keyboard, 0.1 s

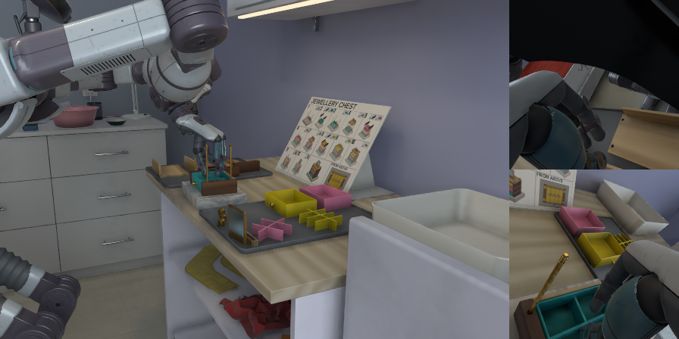R -126 305 1279, 6 100 -3, 88 -6 -48, 7, tips 22 39 153, 23 79 155, 9 55 80. L -233 234 1611, -1 100 -6, 34 6 94, 13, tips 22 -43 152, 33 -76 154, 9 -76 153. Base. Camera 388, 0 23 97, 100 0 0

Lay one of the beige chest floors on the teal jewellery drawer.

R> d3 r21 s1 z4 index 0 -1 0 middle 0 0 2 L> f14 e7 z8
